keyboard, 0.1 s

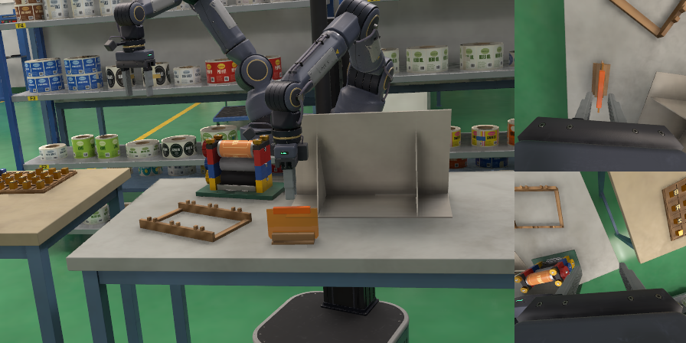R -367 243 1917, 0 100 0, -86 0 52, 70. L 44 443 1452, 0 100 0, 17 0 98, 28. Base. Camera 565, -2 26 97, 100 8 0

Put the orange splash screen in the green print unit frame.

L> f10 s1 x4
